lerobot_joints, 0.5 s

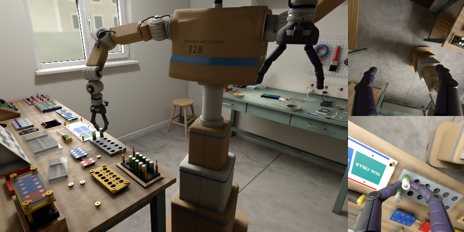R joints 63 78 -115 87 -38 -3 4, 214 -558 867, 0 0 -100, -9 100 0, 16, tips 0 -17 146, 0 16 147. L joints 134 39 -116 108 -84 33 -118, 362 303 1242, 0 0 -100, 0 -100 0, 126, tips 0 75 146, 0 -74 147. Torso joints 667. Base. Camera 1022 276 1371, -84 -40 -36, -43 90 0
{"right_j1.pos": 62.8, "right_j2.pos": 78.5, "right_j3.pos": -115.0, "right_j4.pos": 87.5, "right_j5.pos": -37.9, "right_j6.pos": -3.2, "right_j7.pos": 3.6, "right_grip.pos": 12, "right_thumb_x.pos": 0.0, "right_thumb_y.pos": -16.5, "right_thumb_z.pos": 145.9, "right_index_x.pos": 0.0, "right_index_y.pos": 15.8, "right_index_z.pos": 146.8, "left_j1.pos": 134.5, "left_j2.pos": 39.2, "left_j3.pos": -116.4, "left_j4.pos": 107.7, "left_j5.pos": -83.8, "left_j6.pos": 32.7, "left_j7.pos": -117.6, "left_grip.pos": 100, "left_thumb_x.pos": 0.0, "left_thumb_y.pos": 74.6, "left_thumb_z.pos": 146.0, "left_index_x.pos": 0.0, "left_index_y.pos": -74.0, "left_index_z.pos": 146.6, "t1.pos": 667.0, "forward.pos": 0.0, "left.pos": 0.0, "turn_left.pos": 0.0}

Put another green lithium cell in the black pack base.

{"right_j1.pos": 69.5, "right_j2.pos": 85.8, "right_j3.pos": -110.5, "right_j4.pos": 96.0, "right_j5.pos": -49.1, "right_j6.pos": -5.3, "right_j7.pos": 3.5, "right_grip.pos": 0, "right_thumb_x.pos": 0.0, "right_thumb_y.pos": 0.3, "right_thumb_z.pos": 138.5, "right_index_x.pos": 0.0, "right_index_y.pos": -9.2, "right_index_z.pos": 135.1, "left_j1.pos": 134.5, "left_j2.pos": 39.3, "left_j3.pos": -116.4, "left_j4.pos": 107.8, "left_j5.pos": -83.8, "left_j6.pos": 32.7, "left_j7.pos": -117.5, "left_grip.pos": 100, "left_thumb_x.pos": 0.0, "left_thumb_y.pos": 74.6, "left_thumb_z.pos": 146.0, "left_index_x.pos": 0.0, "left_index_y.pos": -74.0, "left_index_z.pos": 146.6, "t1.pos": 667.0, "forward.pos": 0.0, "left.pos": 0.1, "turn_left.pos": 0.0}
